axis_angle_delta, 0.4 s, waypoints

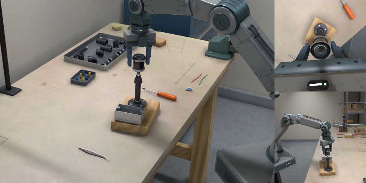R 555 362 220, -1 1 -100, -2 -100 -1, 60. Camera -860 886 920, 82 -30 -48, -33 -94 3

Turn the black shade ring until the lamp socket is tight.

position: -0.1 0.0 0.0; rotation: 0.01 -0.01 1.00 51.3
